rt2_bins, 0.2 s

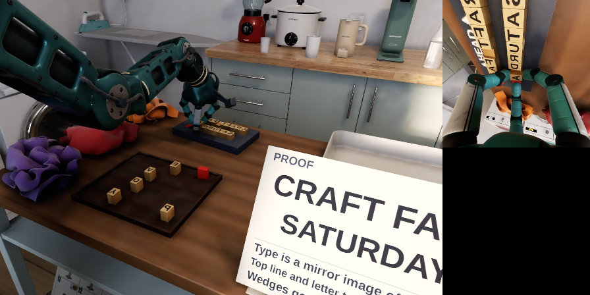R 710 75 46, 27 26 -93, -82 57 -8, 19, tips 0 -20 152, 17 10 152, -12 7 149. Base. Camera 1 -355 406, 79 39 -47, 45 -89 2

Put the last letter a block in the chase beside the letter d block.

0 130 127 125 129 146 128 247 128 128 128 128 128 128 128 128 128 128 128 128
